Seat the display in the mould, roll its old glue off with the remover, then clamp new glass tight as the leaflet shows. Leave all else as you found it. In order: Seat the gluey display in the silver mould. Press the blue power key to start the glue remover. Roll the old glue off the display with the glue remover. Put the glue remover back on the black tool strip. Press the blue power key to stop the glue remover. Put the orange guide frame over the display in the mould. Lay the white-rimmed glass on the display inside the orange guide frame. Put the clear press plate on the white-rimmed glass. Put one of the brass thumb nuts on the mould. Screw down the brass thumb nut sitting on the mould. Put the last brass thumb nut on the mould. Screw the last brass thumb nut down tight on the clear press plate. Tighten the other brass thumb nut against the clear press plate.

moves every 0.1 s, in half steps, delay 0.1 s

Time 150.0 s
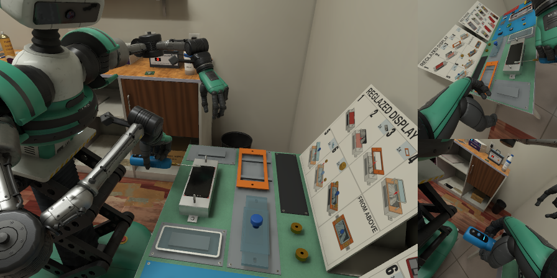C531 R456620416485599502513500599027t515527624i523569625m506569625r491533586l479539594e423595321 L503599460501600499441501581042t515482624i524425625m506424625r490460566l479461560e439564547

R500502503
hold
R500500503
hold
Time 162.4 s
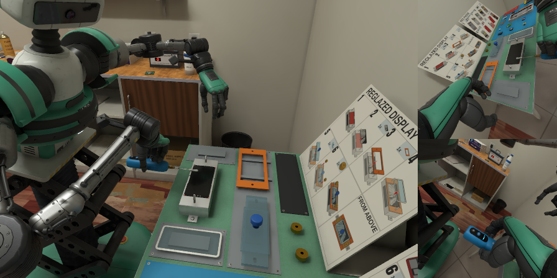C531 R454620412484599502513500599027t516527624i523569625m506568625r492533586l479538593e419594319 L503599460501600499441501581042t515482624i524425625m506424625r490460566l479461560e439564547

R500500503
R500500503
R500502503
R500502503
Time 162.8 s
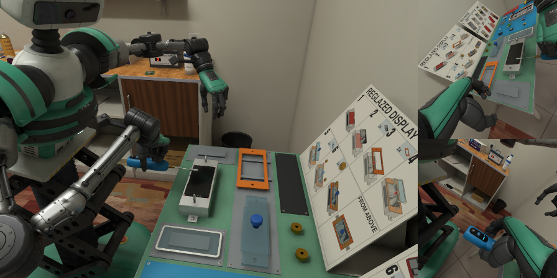C531 R454620413484599502514500599027t516527624i523569625m506568625r492533586l479538593e420595319 L503599460501600499441501581042t515482624i524425625m506424625r490460566l479461560e439564547

hold
R500500503
hold
hold
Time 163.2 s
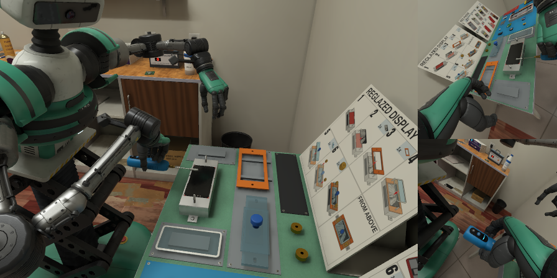C531 R454620413484599502514500599027t516527624i523569625m506568625r492533586l479538593e420595319 L503599460501600499441501581042t515482624i524425625m506424625r490460566l479461560e439564547

R500502500
hold
hold
hold
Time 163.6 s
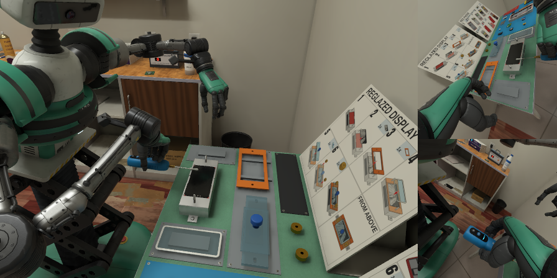C531 R455620413484599502514500599027t516527624i523569625m506568625r492533586l479538593e420595319 L503599460501600499441501581042t515482624i524425625m506424625r490460566l479461560e439564547

hold
hold
hold
hold
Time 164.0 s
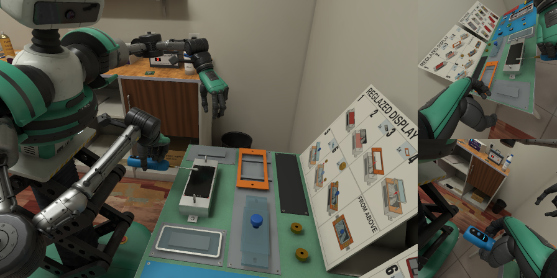C531 R455620413484599502514500599027t516527624i523569625m506568625r492533586l479538593e420595319 L503599460501600499441501581042t515482624i524425625m506424625r490460566l479461560e439564547

hold
hold
hold
hold
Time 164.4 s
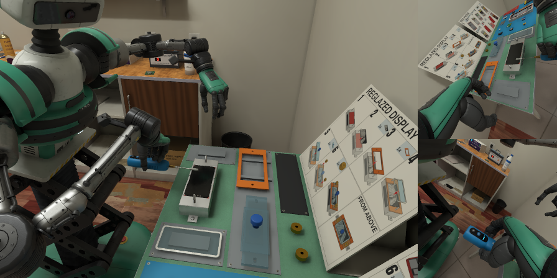C531 R455620413484599502514500599027t516527624i523569625m506568625r492533586l479538593e420595319 L503599460501600499441501581042t515482624i524425625m506424625r490460566l479461560e439564547

hold
hold
hold
hold
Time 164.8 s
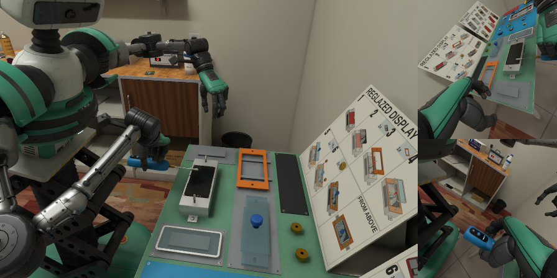C531 R455620413484599502514500599027t516527624i523569625m506568625r492533586l479538593e420595319 L503599460501600499441501581042t515482624i524425625m506424625r490460566l479461560e439564547

hold
hold
hold
hold
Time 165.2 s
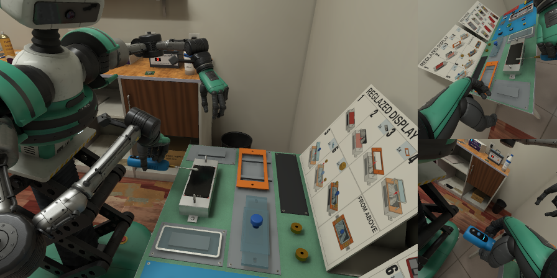C531 R455620413484599502514500599027t516527624i523569625m506568625r492533586l479538593e420595319 L503599460501600499441501581042t515482624i524425625m506424625r490460566l479461560e439564547

hold
hold
hold
hold
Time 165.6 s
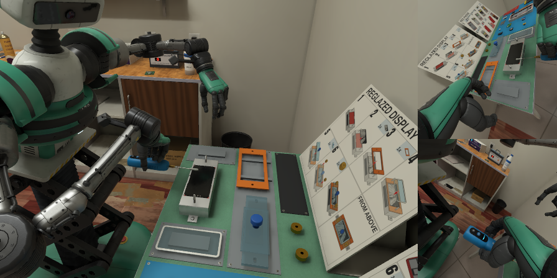C531 R455620413484599502514500599027t516527624i523569625m506568625r492533586l479538593e420595319 L503599460501600499441501581042t515482624i524425625m506424625r490460566l479461560e439564547

hold
hold
hold
hold
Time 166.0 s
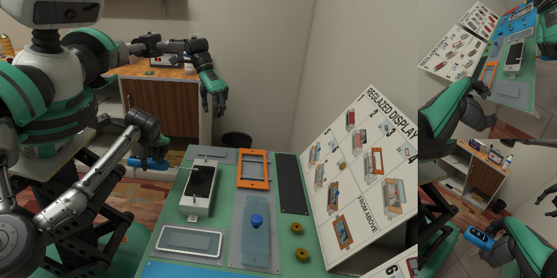C531 R455620413484599502514500599027t516527624i523569625m506568625r492533586l479538593e420595319 L503599460501600499441501581042t515482624i524425625m506424625r490460566l479461560e439564547

hold
hold
hold
hold
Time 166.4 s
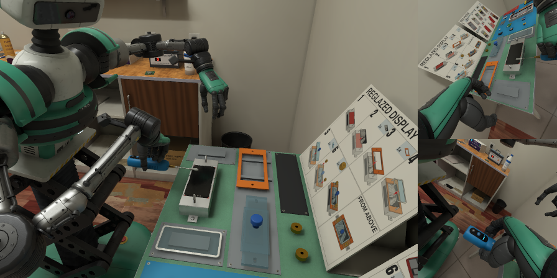C531 R455620413484599502514500599027t516527624i523569625m506568625r492533586l479538593e420595319 L503599460501600499441501581042t515482624i524425625m506424625r490460566l479461560e439564547

hold
hold
R500488500
R500472500
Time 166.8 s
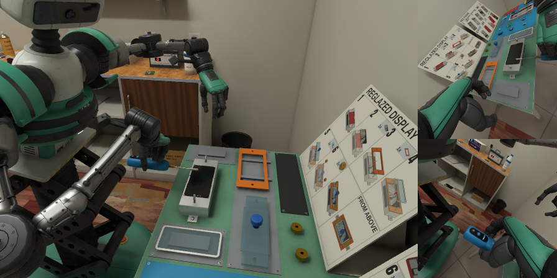C531 R455620413484599502514500599027t516527624i523569625m506568625r492533586l479538593e420595319 L503599460501600499441501581042t515482624i524425625m506424625r490460566l479461560e439564547

R504452501
R514438502500504503500
R540438500502516501500r499497497
R567446499502528501500r499494492
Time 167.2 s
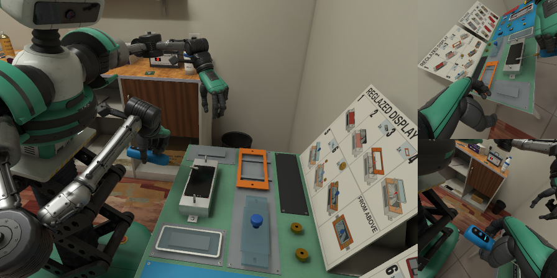C531 R457610413483599502516500599027t516527624i523569625m506569625r491537592l479538593e425592321 L503599460501600499441501581042t515482624i524425625m506424625r490460566l479461560e439564547

R585466499502536501500r499495491
R592486499503540500500r498496492e524486512
R594498501503540500500r500500499
R595500499501540498500r501502504
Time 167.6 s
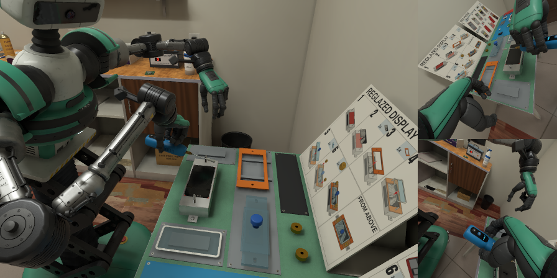C531 R474605413483598508540499592026t517527624i523569625m506568624r489531583l479538593e431589323 L503599460501600499441501581042t515482624i524425625m506424625r490460566l479461560e439563547

R595498499501540498500
R595498499501542498500
R595498499501542498500
R595500499501542498500
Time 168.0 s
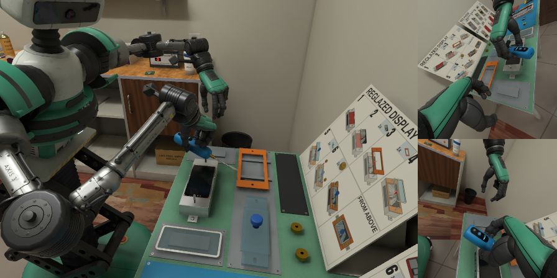C531 R493605414486598513563499577026t517527624i523569625m506568625r490533587l479538593e436588329 L503599460501600499441501581042t515482624i524425625m506424625r490460566l479461560e439563547

R595500499500540497500
R594500501501540496500
R594498501501540496500
R594498501501542498500
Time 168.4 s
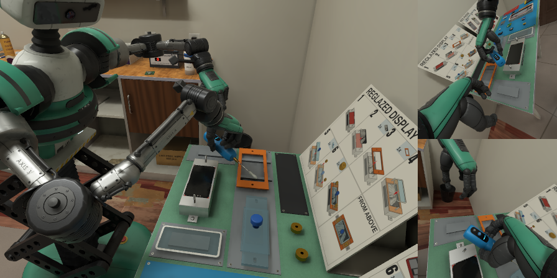C531 R512605414491598517582498557026t517527624i523569625m506568625r491533587l479538593e443587335 L503599460501600499441501581042t515482624i524425625m506424625r490460566l479461560e439563547

R595498499501542498500
R595500499501540498500e533480544
R595500499501540498500e534476547
R594498501500542497500
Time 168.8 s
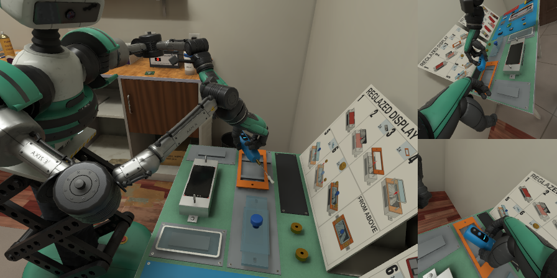C531 R531605414496598520595498532026t517527624i523569625m506568625r491533587l479538593e450583345 L503599460501600499441501581042t515482624i524425625m506424625r490460566l479461560e439564547

R594498501500542497500
R592500502500540497500
R588516501500538497500
R578534501501534496500
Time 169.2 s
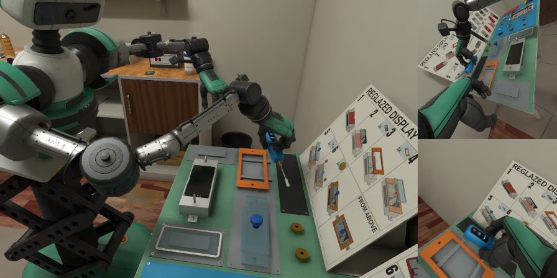C531 R550605414501598521600498505026t517527624i523569625m506568625r491533587l479538593e456577359 L503599460501600499441501581042t515482624i524425625m506424625r490460566l479461560e439564547

R555552500500524497500
R530558499500514497500
R511550499
R504538498
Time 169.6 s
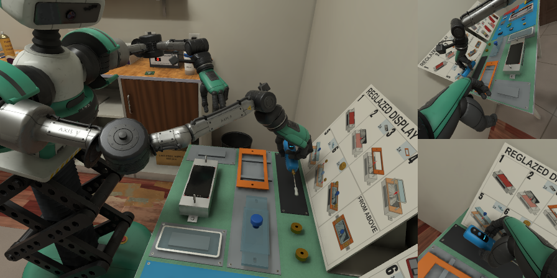C531 R560615414505598521599497490026t517527624i523569625m506568625r491533587l479538593e457578368 L503599461501600499441501581042t515482624i524425625m506424625r490460566l479461560e439564547

R501518498
hold
hold
hold
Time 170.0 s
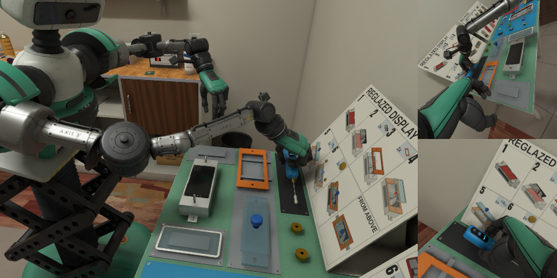C531 R561619414506598521599496490026t517527624i523569625m506568625r491533587l479538593e457579368 L503599460501600499441501581042t515482624i524425625m506424625r490460566l479461560e439564547

hold
hold
hold
hold
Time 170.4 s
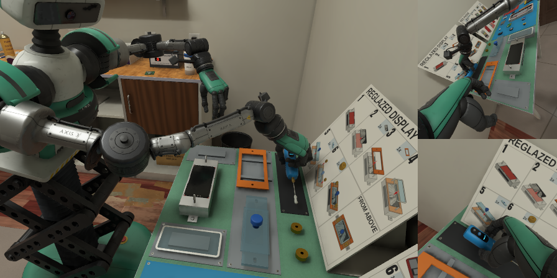C531 R561619414506598521599496490026t517527624i523569625m506568625r491533587l479538593e457579368 L503599460501600499441501581042t515482624i524425625m506424625r490460566l479461560e439564547

hold
hold
hold
hold
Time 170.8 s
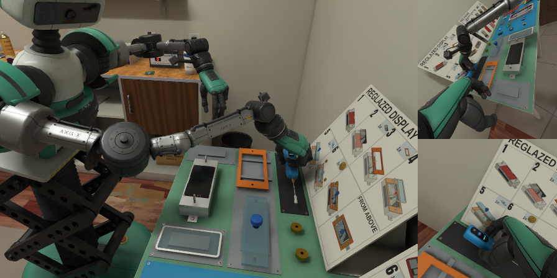C531 R561619414506598521599496490026t517527624i523569625m506568625r491533587l479538593e457579368 L503599460501600499441501581042t515482624i524425625m506424625r490460566l479461560e439564547

hold
hold
hold
hold
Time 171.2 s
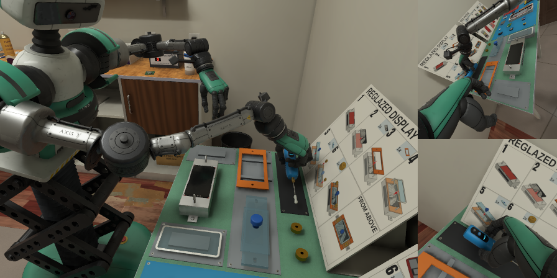C531 R561619414506598521599496490026t517527624i523569625m506568625r491533587l479538593e457579368 L503599460501600499441501581042t515482624i524425625m506424625r490460566l479461560e439564547

hold
hold
hold
hold
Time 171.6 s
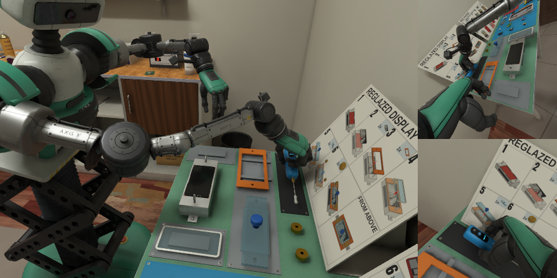C531 R561619414506598521599496490026t517527624i523569625m506568625r491533587l479538593e457579368 L503599460501600499441501581042t515482624i524425625m506424625r490460566l479461560e439564547

hold
hold
hold
hold
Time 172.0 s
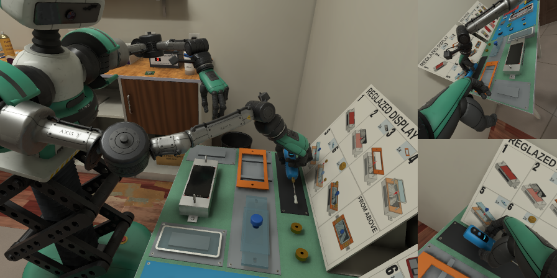C531 R561619414506598521599496490026t517527624i523569625m506568625r491533587l479538593e457579368 L503599460501600499441501581042t515482624i524425625m506424625r490460566l479461560e439564547

hold
hold
hold
hold
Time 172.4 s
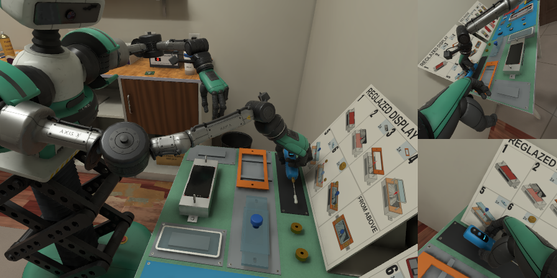C531 R561619414506598521599496490026t517527624i523569625m506568625r491533587l479538593e457579368 L503599460501600499441501581042t515482624i524425625m506424625r490460566l479461560e439564547

hold
hold
hold
hold
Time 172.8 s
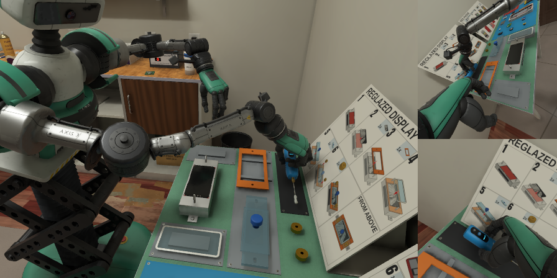C531 R561619414506598521599496490026t517527624i523569625m506568625r491533587l479538593e457579368 L503599460501600499441501581042t515482624i524425625m506424625r490460566l479461560e439564547

hold
hold
hold
hold
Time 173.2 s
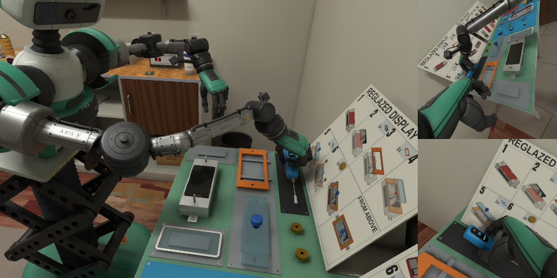C531 R561619414506598521599496490026t517527624i523569625m506568625r491533587l479538593e457579368 L503599460501600499441501581042t515482624i524425625m506424625r490460566l479461560e439564547

hold
hold
R499506502496502502500
R502514501490502502500
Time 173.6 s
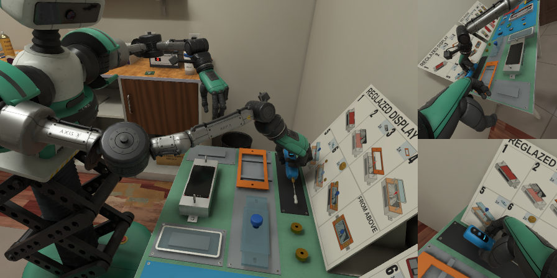C531 R561619414506598521599496490026t517527624i523569625m506568625r491533587l479538593e457579368 L503599460501600499441501581042t515482624i524425625m506424625r490460566l479461560e439564547

R503522503485500503500
R503524500482500503500e505482528
R502524501483502501500e505482528
R503518500486502501500e502484525
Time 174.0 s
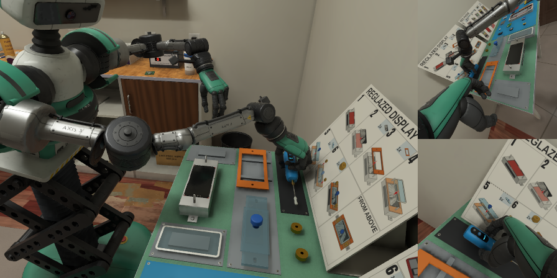C531 R561624414504599510599497489026t517527624i523569625m506568625r491533587l479538593e458576374 L503599461501600499441501581042t515482624i524425625m506424625r490460566l479461560e439564547

R500512503492500501500e502490520
R500506500494500500500e502492510
hold
hold
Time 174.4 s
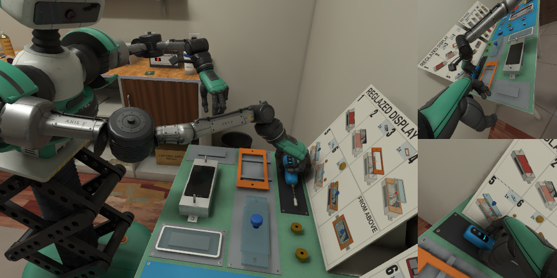C531 R561626414503600504599497489026t517527624i523569625m506568625r491533587l479538593e458575377 L503599460501600499441501581042t515482624i524425625m506424625r490460566l479461560e439564547

hold
hold
hold
hold
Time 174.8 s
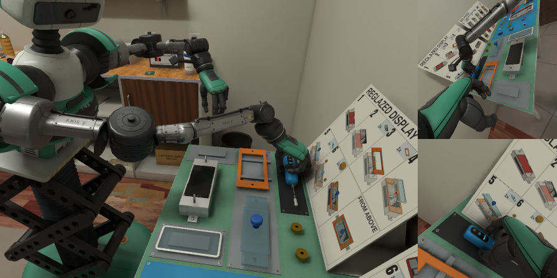C531 R561626414503600504599497489026t517527624i523569625m506568625r491533587l479538593e458575377 L503599460501600499441501581042t515482624i524425625m506424625r490460566l479461560e439564547

R500500500
R500502500
R499502502
R499502502e501494498
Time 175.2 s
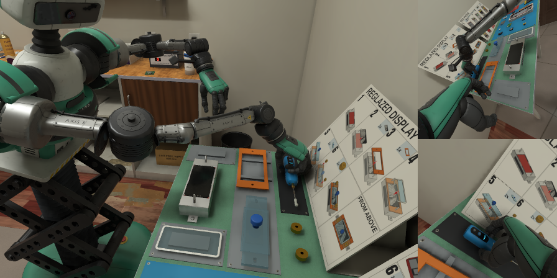C531 R561627413504600504599497489026t517527624i523569625m506568624r491533587l479538593e458575377 L503599460501600499441501581042t515482624i524425625m506424625r490460566l479461560e439564547

R497504500e501492498
R498506499r500501503e501494498
R500498500r500502504
Rr500504505
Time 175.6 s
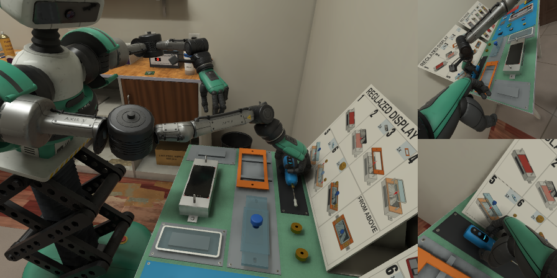C531 R561627414504600504599497489026t517527624i523569625m506568624r491533587l479538593e459573377 L502599461501600499441501581042t515482624i524425625m506424625r490460566l479461560e439564547

Rr499505506
R500500500
hold
hold
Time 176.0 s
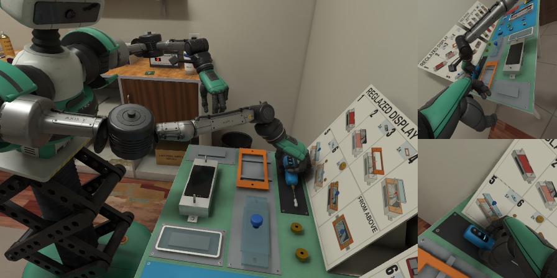C531 R561627414504600504599497489026t517527624i523569625m506568625r490535589l479538593e459573377 L503599460501600499441501581042t515482624i524425625m506424625r490460566l479461560e439564547

hold
Rt501517495i499491498m500492497r500500499
Rt500504499i500498499m500498499r500501500l501500500
Rt500499500i500501500m500501500r500500501l500501500
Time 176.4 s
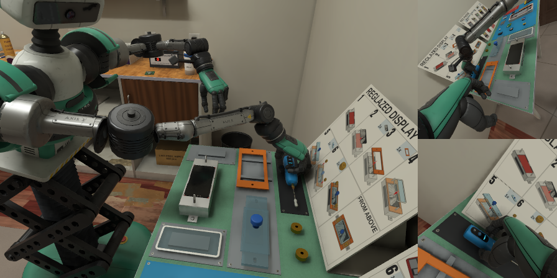C531 R561627414504600504599497489027t517527624i523569625m506568625r490535588l479538593e459573377 L503599460501600499441501581042t515482624i524425625m506424625r490460566l479461560e439564547

R498500499t500499500i500502500m500502500l500501500
Rt500499500i500502500m500502500l501500500
Rt500498500i500502500m500502500
Rt500493500i500505500m500505500r500500493l502496489
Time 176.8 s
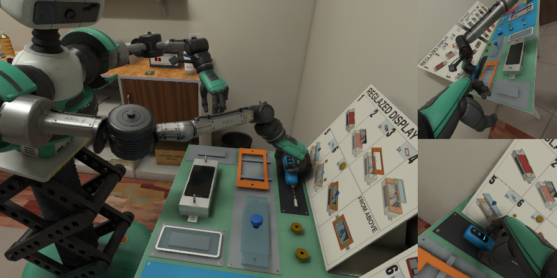C531 R561627414504600504599497489032t516525624i523571625m506571625r490535589l478538593e459573376 L503599461501600499441501581042t515482624i524425625m506424625r490460566l479461560e439564547

Rt499494500i500504500m500504500r500503483l502497478
Rt499496500i500501500m500502500r500504484l502499478
Rr500504488l501502485
Ri500499500r500501496l500503491
